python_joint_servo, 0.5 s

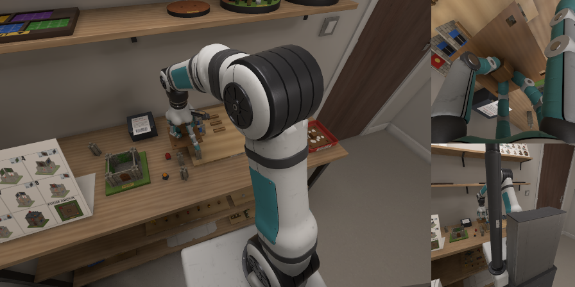R joints -13 17 103 -1 54 -77, 583 119 147, 10 0 -99, -2 100 0, 26, tips 0 -21 146, 97 -32 142, 12 17 147, -12 17 146, -92 -30 144. Torso joints 624. Base. Head -18 49. Camera 16 164 717, 62 -20 -76, -30 -95 0
arm.servo_j([-0.232, 0.295, 1.801, -0.026, 0.942, -1.347])
arm.gripper.move(0.026)
arm.move_thumb(0.000, -0.021, 0.146)
arm.move_index(0.097, -0.032, 0.142)
arm.move_middle(0.012, 0.017, 0.147)
arm.move_ring(-0.012, 0.017, 0.146)
arm.move_little(-0.092, -0.030, 0.144)
torso.move(0.624)
base.move(0.000, 0.000, 0.000)
head.move(-0.309, 0.862)

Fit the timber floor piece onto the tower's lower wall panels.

arm.servo_j([-0.516, 0.397, 1.656, -0.051, 0.989, -1.060])
arm.gripper.move(0.011)
arm.move_thumb(0.000, -0.015, 0.144)
arm.move_index(0.101, -0.033, 0.139)
arm.move_middle(0.011, 0.012, 0.145)
arm.move_ring(-0.010, 0.012, 0.144)
head.move(-0.306, 0.861)
